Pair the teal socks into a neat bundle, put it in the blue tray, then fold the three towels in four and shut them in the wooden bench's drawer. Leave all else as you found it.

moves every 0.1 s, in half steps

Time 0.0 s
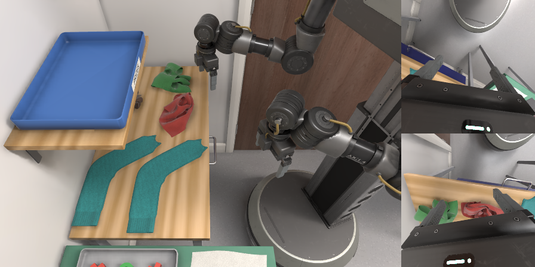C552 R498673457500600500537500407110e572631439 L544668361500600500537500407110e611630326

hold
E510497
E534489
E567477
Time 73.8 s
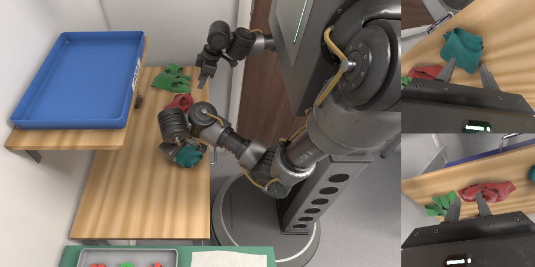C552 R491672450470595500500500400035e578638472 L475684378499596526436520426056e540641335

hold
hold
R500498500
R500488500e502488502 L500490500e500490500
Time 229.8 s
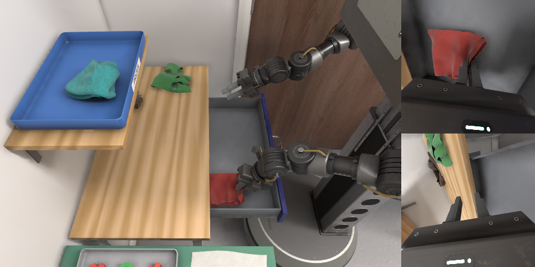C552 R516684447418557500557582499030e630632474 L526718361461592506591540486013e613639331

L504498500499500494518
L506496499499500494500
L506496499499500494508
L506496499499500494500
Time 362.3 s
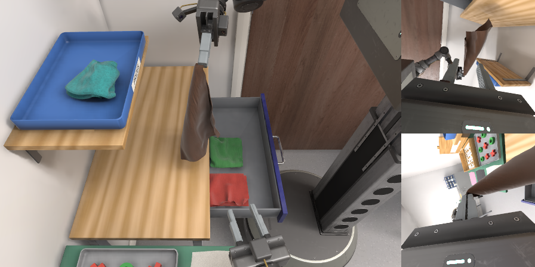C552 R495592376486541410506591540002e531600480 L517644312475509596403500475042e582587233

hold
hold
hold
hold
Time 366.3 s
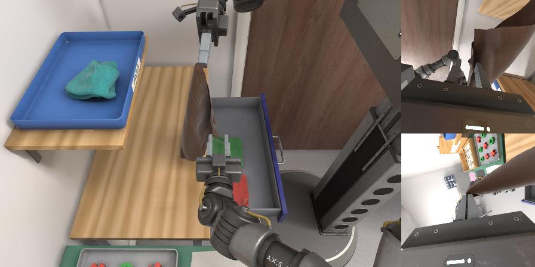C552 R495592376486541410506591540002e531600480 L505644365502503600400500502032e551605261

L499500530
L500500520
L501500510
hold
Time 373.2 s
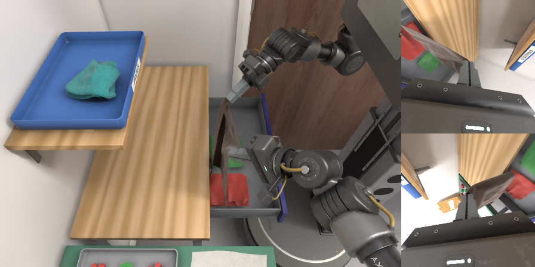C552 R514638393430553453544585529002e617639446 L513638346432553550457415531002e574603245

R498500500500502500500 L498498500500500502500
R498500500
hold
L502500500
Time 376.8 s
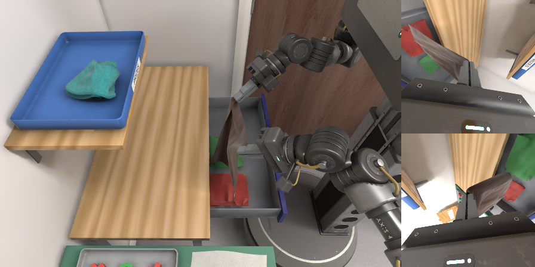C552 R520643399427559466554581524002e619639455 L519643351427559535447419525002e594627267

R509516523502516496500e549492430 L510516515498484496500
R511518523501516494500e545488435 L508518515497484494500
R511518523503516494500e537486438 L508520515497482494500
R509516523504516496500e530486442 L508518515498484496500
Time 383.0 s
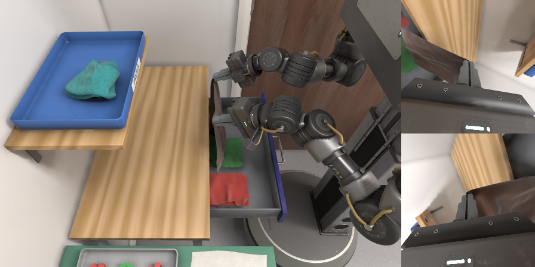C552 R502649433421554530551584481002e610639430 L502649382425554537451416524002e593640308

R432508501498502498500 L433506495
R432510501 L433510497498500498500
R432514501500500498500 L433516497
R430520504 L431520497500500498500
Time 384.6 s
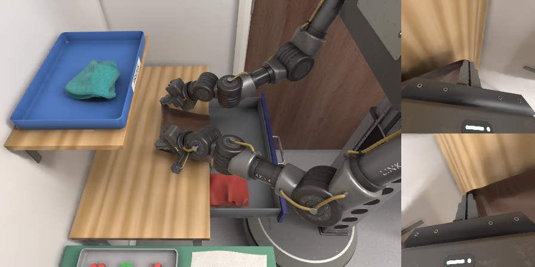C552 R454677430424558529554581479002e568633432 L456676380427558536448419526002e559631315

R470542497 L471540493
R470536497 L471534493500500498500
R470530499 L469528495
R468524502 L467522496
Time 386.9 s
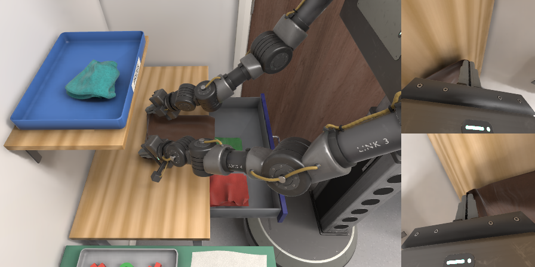C552 R439687429424559528555581479002e547621427 L441686379428559536447419526002e543620326

R500492500 L500494498
R510484501 L508484497500500502500
R520474502502500502500 L518472498500500504500
R526464501502500504500 L524464497
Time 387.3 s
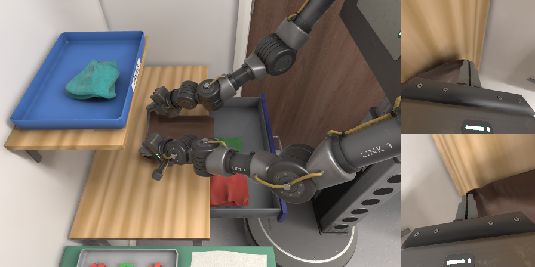C552 R441684429424559528555581479002e551624428 L442683379427558536448418526002e545622324

R532462500503500506500 L530462499502500504500
R536466500 L532464498502500504500
R540470502500502504500 L538470498502500504500
R544474501503502506500 L544474499503500506500
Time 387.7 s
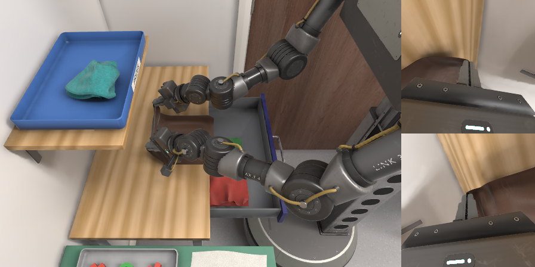C552 R449676429422556529552583480002e561630430 L450675379426556537450417524002e553628317

R554478500 L550478499
R563480501502500504500 L556478498503500506500
R564484501503500506500 L560484497e558524478
R564490501503500506500 L560490499503500506500
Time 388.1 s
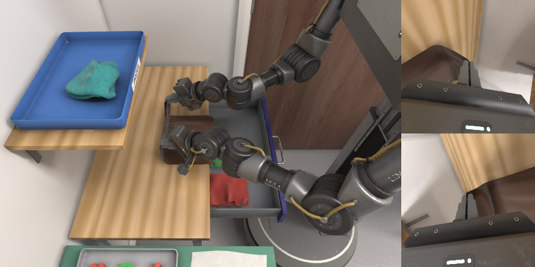C552 R462672428420553530549585481002e574635433 L462671378424553538453415523002e564633311

R563498501503502506500 L556498500
R561506501503502506500 L556506500501500506500
R558514500 L556512498503500506500
R558518500502500504500 L556518498
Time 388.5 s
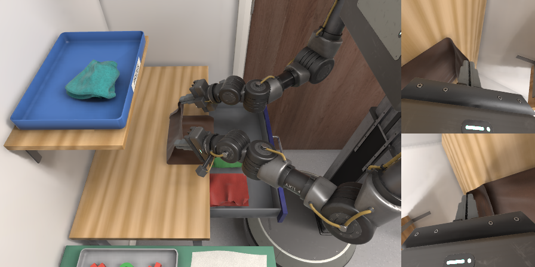C552 R475673428419550530547586482002e586638435 L474673378422549539456413522002e575637308

R556522500503500506500 L554522498502500504500
R557526502503500506500 L554526500503500506500
R555534502503500506500 L552532500503500506500
R550538500 L548538499
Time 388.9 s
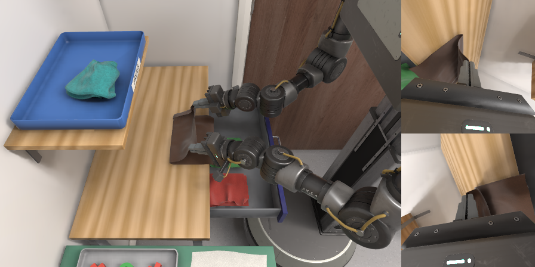C552 R487679428417546531543589484002e597640437 L485679378421546540458411520002e585639306

R546542499502502504500 L544542499500500504500
R542542499502502504500 L540542498503500506500
R536536500500500504500 L536536498
R532530500500500504500 L532530500502500504500
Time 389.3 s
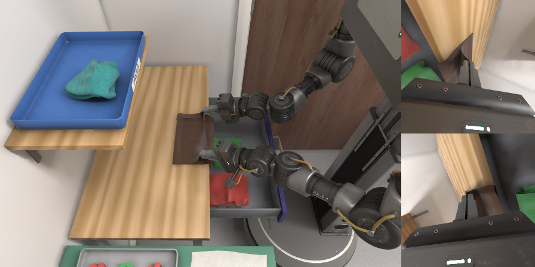C552 R496687428416544532541590484002e604640437 L493687378419543540461410519002e591640306

R528526501502500504500 L526526501500500504500
R524522501502500504500 L522522500500500504500
R516516500 L516516500
R512512501500500502500 L512512499502500502500
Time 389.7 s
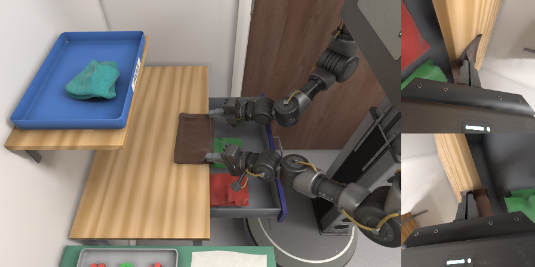C552 R500691428415542532539591485002e607640437 L498691378418542540463409519002e595640307

L506506499
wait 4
R500500500
hold
R506502499 L502500500
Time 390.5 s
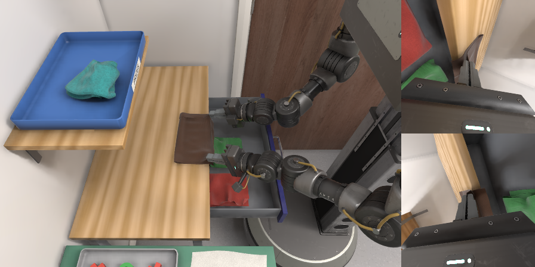C552 R501692428415541532538591485002e608640437 L498692378418541541463409518002e595640307

R512504501
R514504500 L502502500
R512504501
R508502501
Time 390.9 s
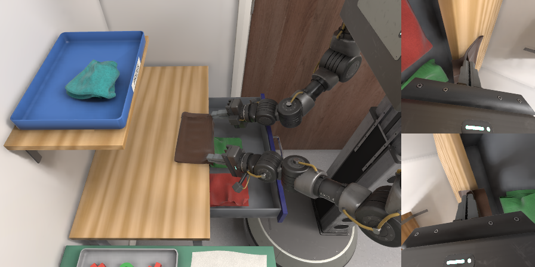C552 R503693428415541532538591485002e609640437 L499692378418541541463409518002e595640307

hold
hold
hold
R500498500500500500507 L500498500500500502510
R498496500500500500513 L498496500500500502513
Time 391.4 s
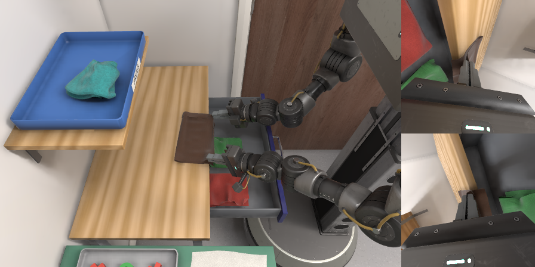C552 R504693428415541532538591485006e610640437 L498692378418540541464409518007e595640307

R496494502 L498494500
R496492502500500500509 L496490502500500500508
R498492500 L496492502
R498494500 L498494502
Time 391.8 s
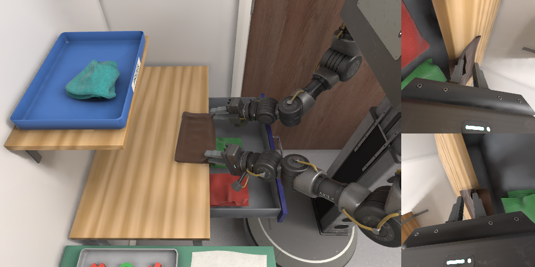C552 R503691428415541532539591485022e610640438 L498691378418540541464409518022e595640307

R498496500 L500496500
hold
R500498504 L501500494
R503500510 L503500490
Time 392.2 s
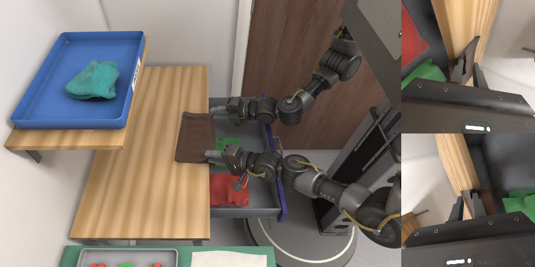C552 R503691429415541532539591485022e610640438 L498690377418540541464409518022e595640307

R506500517 L506500481
R507500523 L507500475
R507500525 L507500473
R507500525 L507498475
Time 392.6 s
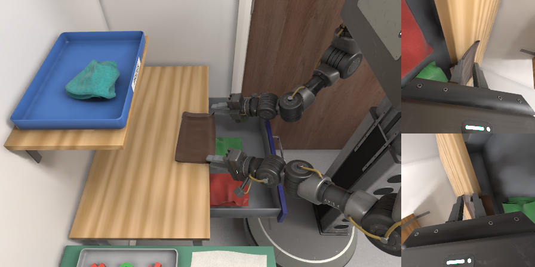C552 R504691434415541532539591485022e612640442 L499690372418540541464409518022e597639302

R504500522 L506500479
R504500514 L504500485
R503500508
hold
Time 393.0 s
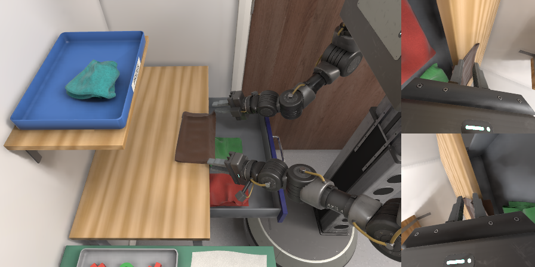C552 R505691436415541532539591485022e613640445 L500690370418540541464409518022e598639299

R500500500 L500500500
hold
R500498498500500500503 L500500498
R502490498504494498500 L503498494
R506482499509488493500 L507494487
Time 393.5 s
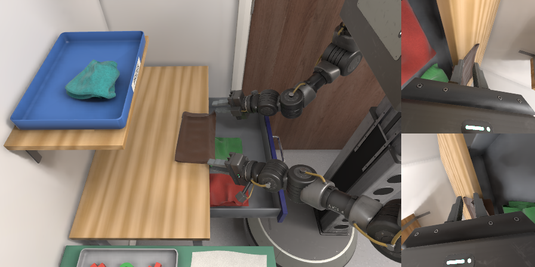C552 R505690436414542531539591487025e613640445 L500690369418540541464409518022e598639299

R508472499513484491500 L512488477
R510462499515482488503 L517482468
R508460497517480488500 L520480460
R506466497517480488500 L521478457
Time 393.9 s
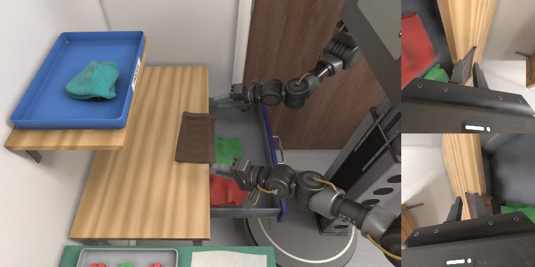C552 R507682436415546524549587504028e617639453 L504686362418541541464409518022e602637292

R501474492519478488500 L519478456
R496478486519476486503 L519480458
R492480481521474486500 L519480456500502500500
R491482473520474484500 L521480455500502498500
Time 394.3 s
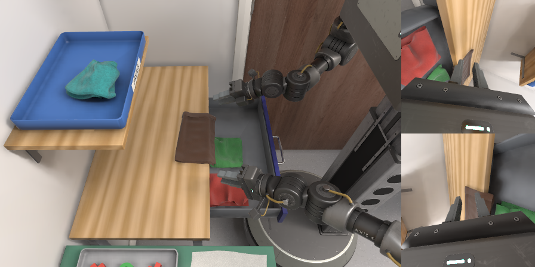C552 R506678433416552516555580526031e615639458 L508682352419541541464409518022e606634282

R488484465522474483500 L523478453498502498500
R486484461522474483504 L523476451498502498500
R485486455522472483500 L525476449500504498500
R483486452522472483500 L524476447500504498500
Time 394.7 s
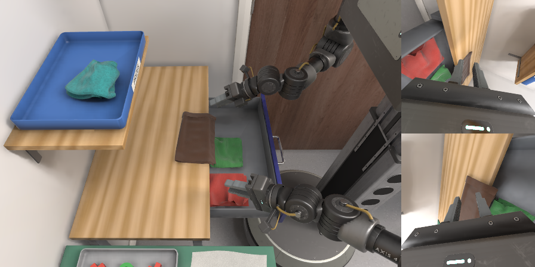C552 R504675425420560510557568546035e609640457 L513677343420542542462409520022e610628270

R482488448522472483500 L526476447500504496500
R482490446520472484503 L525478451
R482492448522472483500 L523480453498502498500
R482492448522474481500 L521480457498504498500
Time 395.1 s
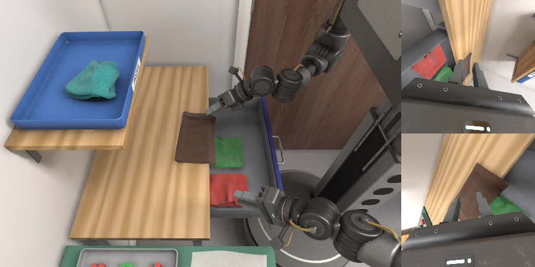C552 R500672413428569504551550570038e600640450 L519672331422545544461411522022e613620258

R482494448522474481500 L518482464498504498500
R484496447520474484500e434494471 L513486468500502498500
R484504447520474484500e420490489 L510490479500502498500
R482512446520474484503e413484495 L507494487498502498500
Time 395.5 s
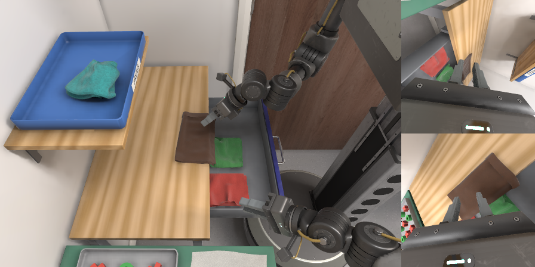C552 R496672402435576502543534584038e586639444 L521669325423546545460411523022e614613251

R482522442520474484500e417480493 L504498496
R483530437520474484504e428480486
R483534435520474484500e443480474 L500500500
R483536435520474484500e456482467
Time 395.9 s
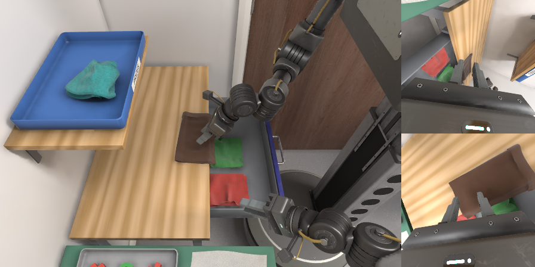C552 R492679388445583504526513596042e570635440 L522669325424547545460412524022e614612250

R485536441518476484500e466484464
R488532449515478486500e476486462
R492524463513480489500e483486470
R495516476511484491500e484490482
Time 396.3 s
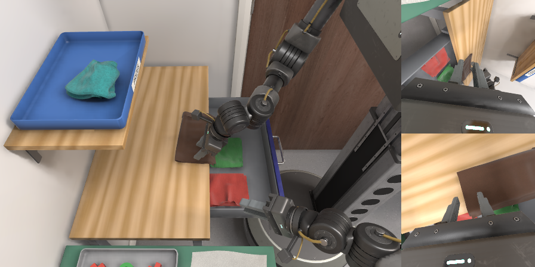C552 R489685378452588506512499599042e563631433 L522669325424547545460412524022e614612250

R499508488505490493500e491494491
R500502496e498500498
hold
hold
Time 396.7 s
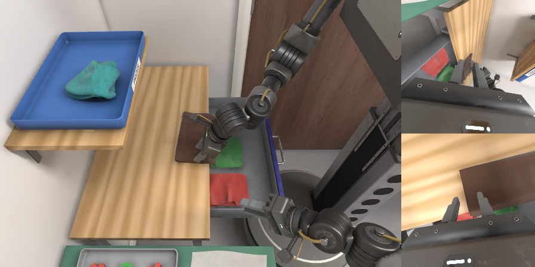C552 R489686377454588506509498600042e562631432 L522669325424547545460412524022e614612250

R500506500500500500500
R498514502
R496522502
R496528502
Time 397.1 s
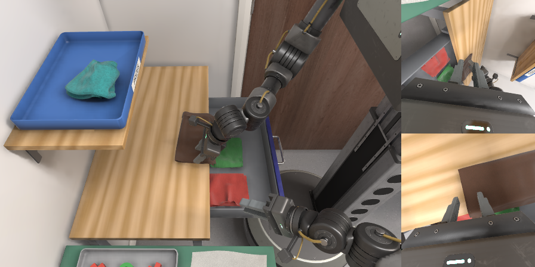C552 R488689378454589506509498600042e563631431 L522669325424547545460412524022e614612250

R496532500
R496530502
R496524502
R498518502
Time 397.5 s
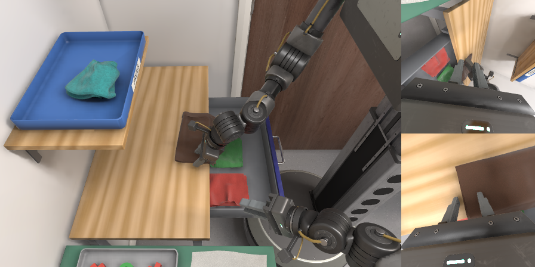C552 R488695378454589506509498600042e564631429 L522669325424547545460412524022e614612250

R498508500
hold
L500500500
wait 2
R500502502500500500496
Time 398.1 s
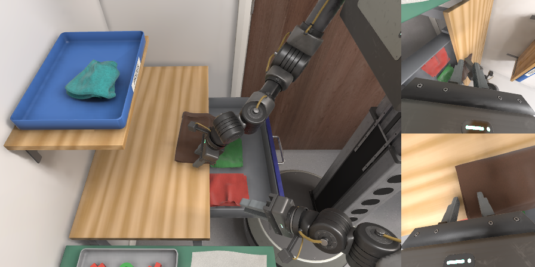C552 R488696378454588507509498600042e564631428 L522669325424547545460412524022e614612250

R500502502500500500490
R500502502
R500502504500502500495
hold
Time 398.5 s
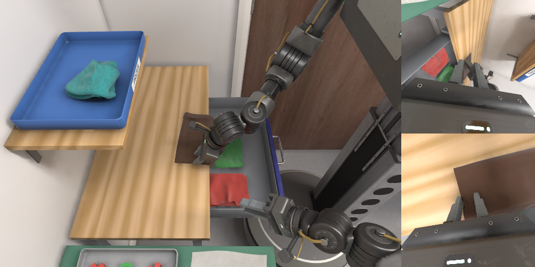C552 R488696378454588507510497600027e564631429 L522669325424547545460412524022e614612250

R500502504502500500494
R501502506
R501502506502500500495
R501502506502502500500
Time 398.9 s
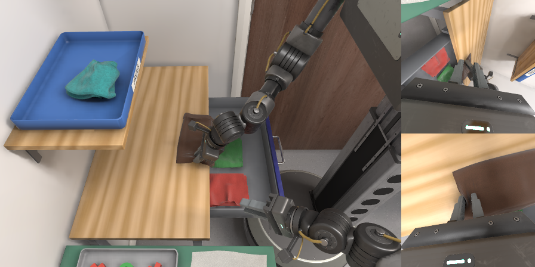C552 R488695379454588508510496599016e564631429 L522669325424547545460412524022e614612250

R500502504502502500495
R500502504
R500502504502500498496
R501502506
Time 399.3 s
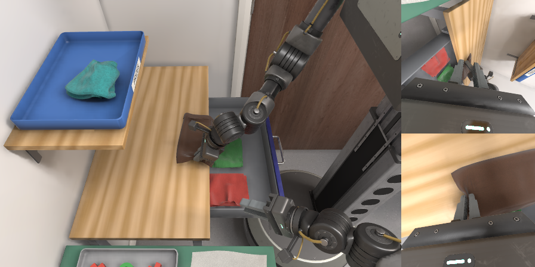C552 R488695380454588509511495599006e563631429 L522669325424547545460412524022e614612250

hold
hold
hold
R500504504
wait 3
R500502504500502500500
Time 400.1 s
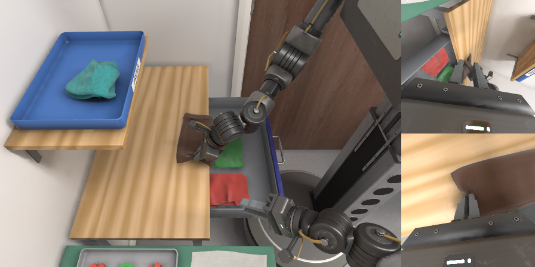C552 R488695380454588510511495599006e563631429 L522669325424547545460412524022e614612250

hold
R498504504500500500500
hold
hold
hold
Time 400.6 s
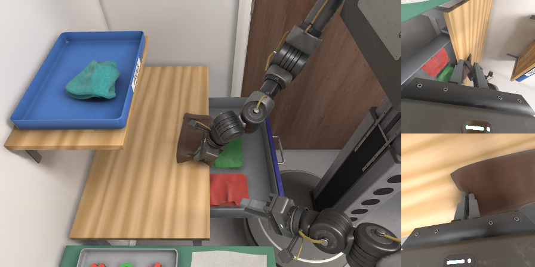C552 R488695380454588510511495599006e563631429 L522669325424547545460412524022e614612250

hold
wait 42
R500502502e491498511
Re479494526
Re471492533
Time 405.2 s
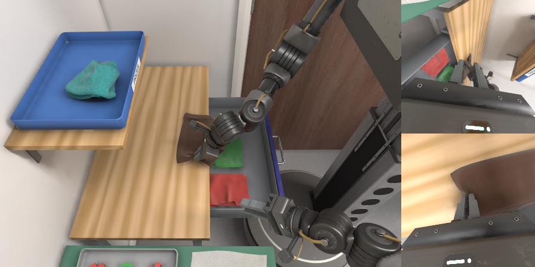C552 R488695380454588510511495599006e561630432 L522669325424547545460412524022e614612250

Re469490532
Re469486528
Re468484524
Re468482520
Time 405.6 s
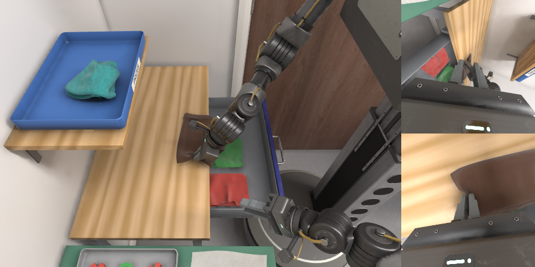C552 R488695380454588510511495599006e554627438 L522669325424547545460412524022e614612250

Re466482516
Re465480510
R500500502
R500494504498500498500e491494509
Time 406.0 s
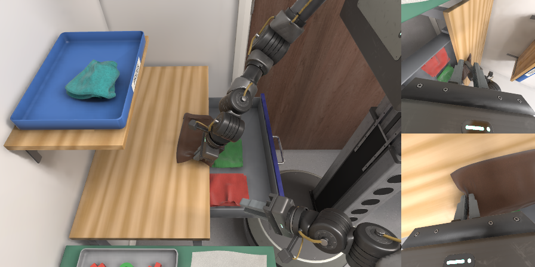C552 R488695380454588510511495599006e548624440 L522669325424547545460412524022e614612250

R500486504494500499500
R498476504494500501500
R501470506494500501495
R501468506494500499500
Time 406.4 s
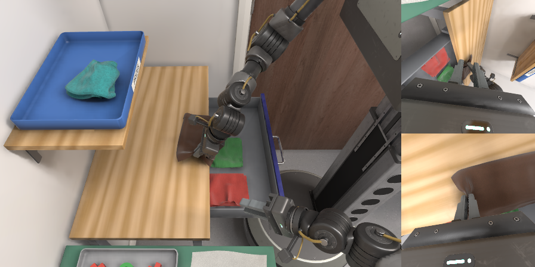C552 R488692381454588507511498599005e548624444 L522669325424547545460412524022e614612250

R501468510492500499500
R501466512488500501500
R502462520486500502500
R505462526484500500500
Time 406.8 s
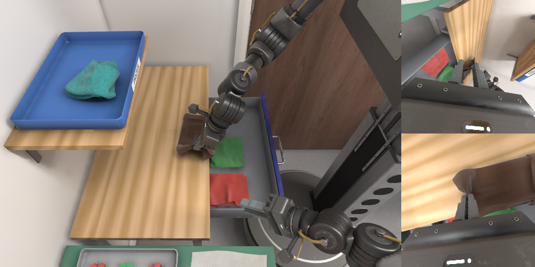C552 R488684384454589499511506599003e552626451 L522669325424547545460412524022e614612250

R503462532484500500500
R504468534482500500500
R504476536482500500500
R504484538482500500500
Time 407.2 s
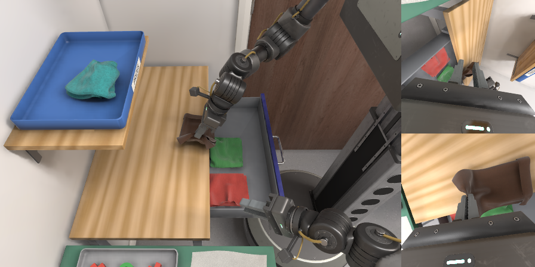C552 R489677391454588488511519598003e561631458 L522669325424547545460412524022e614612250

R503488542480500502500
R503488544480500502500
R505490546480500500500e546514519
R505494544480500500500e542512517
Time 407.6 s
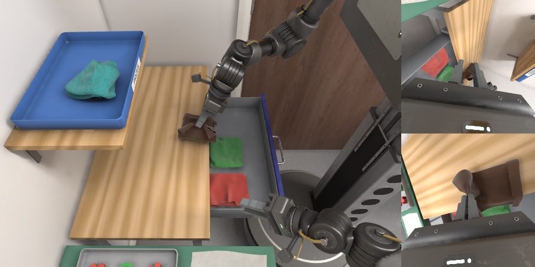C552 R490674401453585475511533594003e571634463 L522669325424547545460412524022e614612250

R505502542480500500500e535506526
R504508540480500500500e530500533
R504518540480500500500e530498535
R506526538480500500500
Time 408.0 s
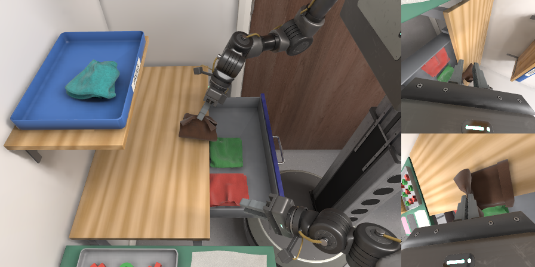C552 R491676409453580463511546588003e578634470 L522669325424547545460412524022e614612250

R506530536480500500500
R503530532480500502500
R505532528482500502500
R505532528486500502500
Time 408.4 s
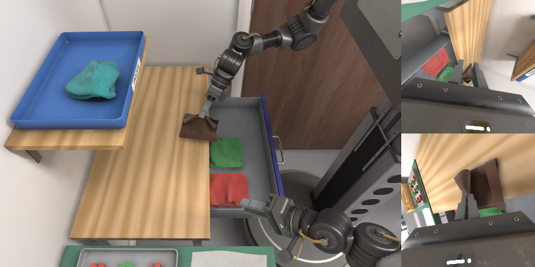C552 R492682416453574452510558581003e583634476 L522669325424547545460412524022e614612250

R505534526488500499500
R502534522488500499500
R502530518490500501500
R502522514492500501500
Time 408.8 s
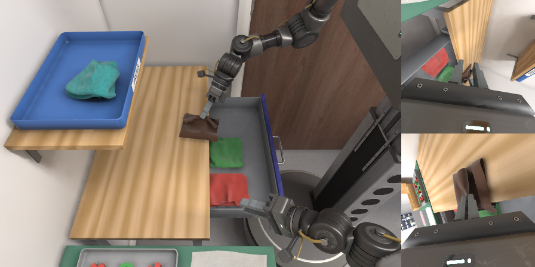C552 R493689421453570446510565575003e585633478 L522669325424547545460412524022e614612250

R501512508494500501500
hold
hold
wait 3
R500502504
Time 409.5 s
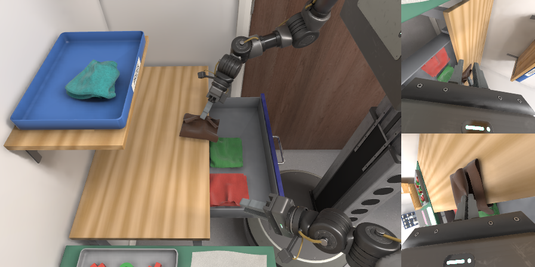C552 R493691422452568445510567574003e585633478 L522669325424547545460412524022e614612250

R501502508
R501502512
R503502510500500500510
R502498504500500500508
